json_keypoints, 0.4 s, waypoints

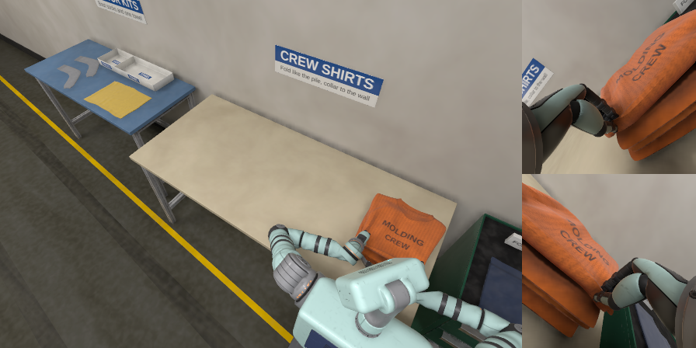R 464 -106 91, 38 -1 -92, 92 -1 38, 0, tips 18 26 105, 18 40 105, 4 37 105. L 468 115 90, 38 -1 -92, -92 1 -38, 0, tips 5 -27 104, 17 -36 103, 3 -42 107. Base. Camera -277 90 1317, 50 39 -77, 58 -81 -3
{"right": {"points": [418.2, -105.1, 201.8, 454.7, -106.0, 87.1, 473.2, -106.2, 94.7], "thumb": [18.2, 25.8, 104.8], "index": [17.7, 39.9, 104.7], "middle": [4.1, 37.2, 104.5]}, "left": {"points": [422.1, 115.3, 201.3, 458.6, 114.7, 86.5, 477.1, 114.4, 94.2], "thumb": [4.5, -27.0, 104.4], "index": [17.5, -36.3, 103.3], "middle": [2.5, -42.2, 107.3]}, "base": [0.0, 0.0, 0.000]}

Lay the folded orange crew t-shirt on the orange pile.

{"right": {"points": [400.3, -105.4, 194.7, 442.0, -106.2, 81.7, 460.1, -106.4, 90.1], "thumb": [16.7, 57.7, 89.6], "index": [14.7, 19.8, 92.7], "middle": [4.6, 28.8, 99.1]}, "left": {"points": [404.1, 115.3, 193.9, 445.8, 114.7, 80.8, 464.4, 114.4, 89.6], "thumb": [16.1, -62.0, 88.1], "index": [14.5, -19.9, 94.1], "middle": [4.3, -27.5, 98.8]}, "base": [0.3, 0.0, 0.000]}
